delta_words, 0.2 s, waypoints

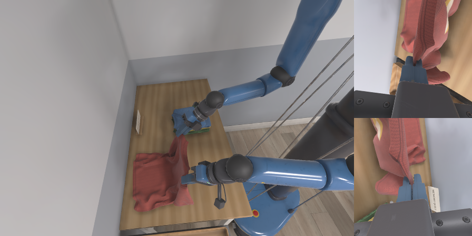R -28 627 442, -69 69 -24, -69 -72 -7, 6. L -8 627 228, -72 69 11, 70 71 7, 3. Base. Camera 815, -5 76 65, 100 6 0

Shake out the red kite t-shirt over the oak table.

R right 30 down 27 away 3 tipright 1 close 2 L right 30 down 27 away 3 tipaway 0 close 1 B500500500
